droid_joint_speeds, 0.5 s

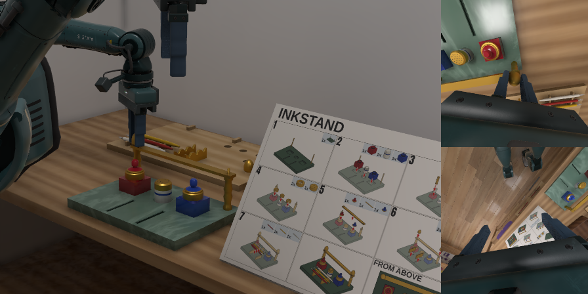R joints 147 33 -105 102 -41 98 -114, 331 -118 401, 0 0 -100, 0 100 0, 110. L joints 47 95 -50 124 -88 86 -133, 315 407 114, -1 0 -100, -29 96 0, 24. Torso joints 371. Base. Camera 213 -1132 613, 17 93 -32, 98 -17 3

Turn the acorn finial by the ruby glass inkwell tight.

[0.01, 0.01, 0.00, 0.01, 0.00, 0.00, 0.00, 0.00, -0.02, 0.01, 0.02, 0.01, 0.00, -0.01, -1.02, 0.65, 0.000, 0.000, 0.000, 0.000]
